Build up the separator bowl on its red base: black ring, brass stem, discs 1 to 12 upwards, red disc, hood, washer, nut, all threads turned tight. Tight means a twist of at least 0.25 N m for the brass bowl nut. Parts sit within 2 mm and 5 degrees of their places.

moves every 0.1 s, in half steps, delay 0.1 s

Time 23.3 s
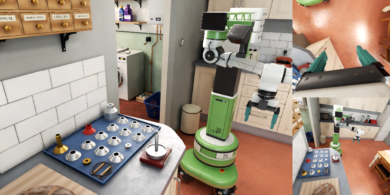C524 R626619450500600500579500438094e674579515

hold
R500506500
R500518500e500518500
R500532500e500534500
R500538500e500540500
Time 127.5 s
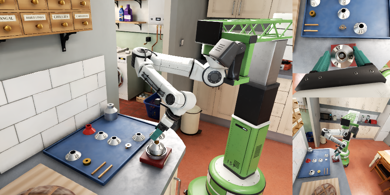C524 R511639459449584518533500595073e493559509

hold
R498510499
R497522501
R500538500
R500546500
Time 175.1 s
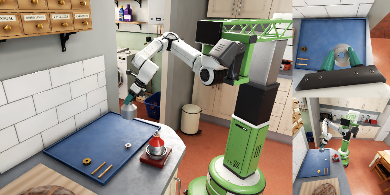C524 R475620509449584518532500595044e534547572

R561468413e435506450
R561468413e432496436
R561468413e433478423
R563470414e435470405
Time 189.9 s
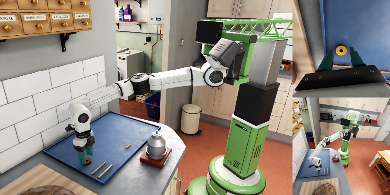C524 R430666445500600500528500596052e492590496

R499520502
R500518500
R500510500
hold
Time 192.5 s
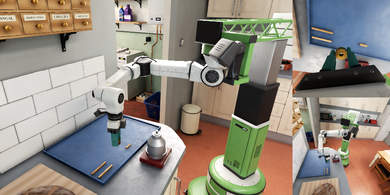C524 R470644452499600500509500600036e496572529

R601462516499486497500
R601462516499486497500e515482536
R601462516500488500500
R601464516500488500500
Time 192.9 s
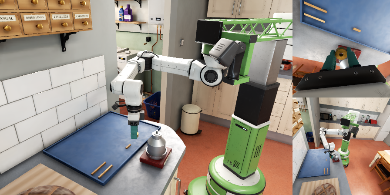C524 R489637455500600500500500600036e499568535

R599464515501486498500
R593466513501486498500
R572482510499490497500
R545502507499494497500
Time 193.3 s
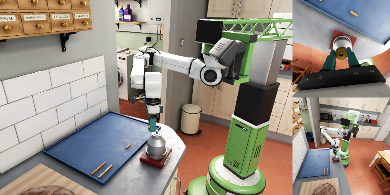C524 R509630458499600500491500600036e501562539

R520506503
hold
hold
R500500500
hold
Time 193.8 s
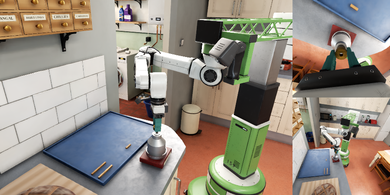C524 R513631459500600500489500599036e502563540

R501504498
R501508498
R500508500
R502508501
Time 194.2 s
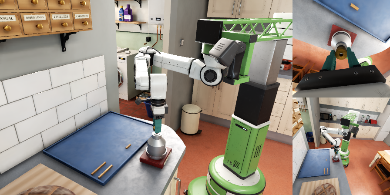C524 R513633458500600500489500599036e501563540

R502508501
R501510498
R501510498
R500508500
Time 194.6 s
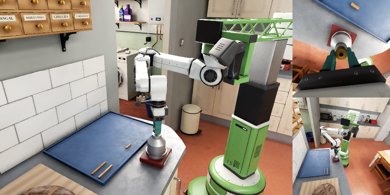C524 R513635458500600500489500599036e501565539

R500498500
hold
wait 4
R500498500500538500500
R500498500500576500500
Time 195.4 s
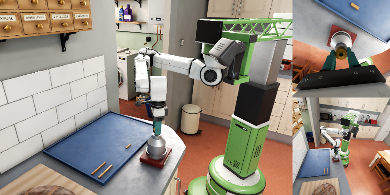C524 R513635458500600500492500600036e501565539

R500498500500592500500
R501498498500592500500
R501498498500592500500
R501498498500586500500
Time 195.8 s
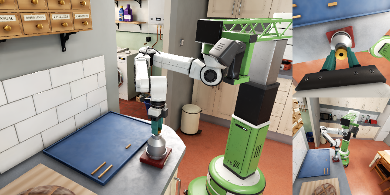C524 R513635459500600500556500583036e501563539

R501498498500556500500
hold
hold
hold
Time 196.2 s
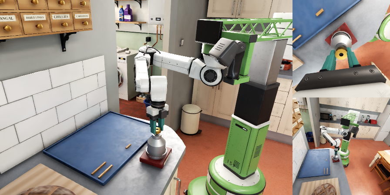C524 R513635459500600500580500560036e501562539

R501500498500500500510
hold
hold
hold
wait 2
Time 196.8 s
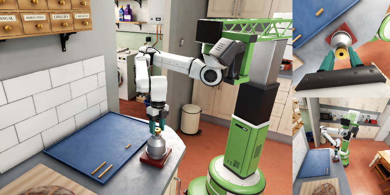C524 R513635458500600500580500560046e501562539

R500498500500474500500e500508504
R500498500500432500500
R500500500500402500500
R500500500500392500500
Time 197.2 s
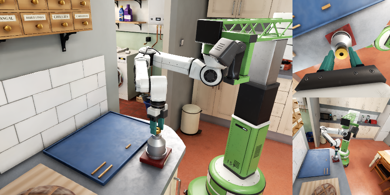C524 R513635458500600500557500582046e501563539

R500500500500392500500
R500500500499392502500
R500500500499390502500
R502498501500390500500
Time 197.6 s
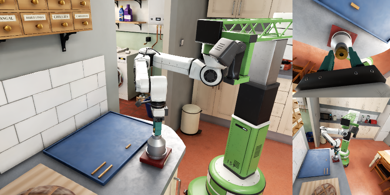C524 R513635458500600500480500598046e501564539

R502498501500392500500
R500500500500392500500
R500500500500390500500
R500500500500390500500e499510497
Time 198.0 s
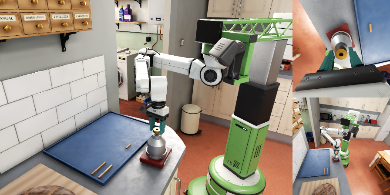C524 R513635458500600500416500554046e501565539

R500498500500392500500
R500498500500392500500
R500498500500390500500
R500500500500390500500
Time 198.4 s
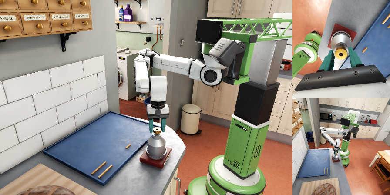C524 R513635458500600500406500466046e501566539

R500500500500392500500
R502500501500392500500
R502500501500390500500
R500500500500390500500
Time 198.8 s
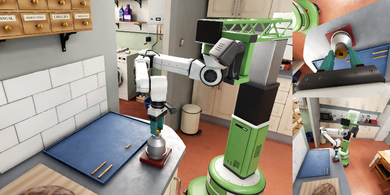C524 R513635458500600500450500413046e501567539

R500498500500392500500
R500498500500392500500e500508500
R500500500500390500500
R500500500500390500500
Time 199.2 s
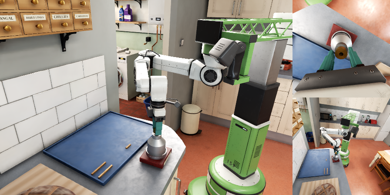C524 R513635458500600500528500404046e501568540

R500500500500392500500
R500500500500392500500
R500500500500414500500
R502498501502458501500
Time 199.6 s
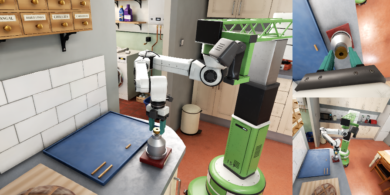C524 R513635458500600500588500452046e501568540

hold
R500500500500500500500
R500500500500500500460
R500500500500500500460
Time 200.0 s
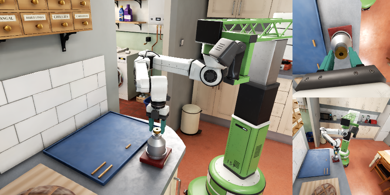C524 R513635458500600500592500461046e501568539

R500500500500500500460
hold
hold
R500498500500500500460
hold
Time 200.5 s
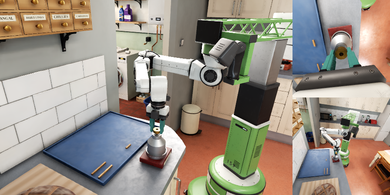C524 R513635458500600500592500461037e501568539

hold
R500498500500524500500
R500498500500566500500
R500498500500598500500
